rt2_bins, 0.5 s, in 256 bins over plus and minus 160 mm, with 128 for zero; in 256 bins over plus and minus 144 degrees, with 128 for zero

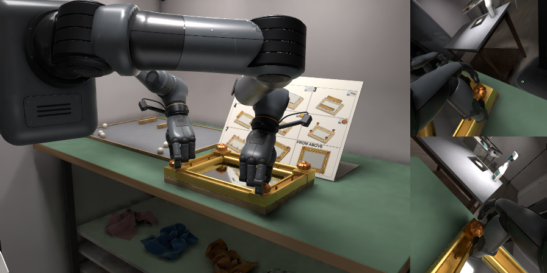R 466 -212 49, 0 -1 -100, -87 -49 1, 26, tips 17 17 108, 27 75 109, 6 44 75, -13 40 66. L 392 45 48, -1 -1 -100, 24 97 -1, 25, tips 17 -17 107, 27 -75 109, 6 -43 75, -13 -40 67. Base. Camera -112 -860 393, 53 81 -25, 84 -55 1

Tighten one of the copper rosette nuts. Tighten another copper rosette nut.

0 128 128 128 128 128 128 245 129 134 127 128 124 127 128 128 127 128 128 128 128 128 128 128 128 128 211 128 122 128 128 133 127 128 128 128 128 128 127 128 128 128
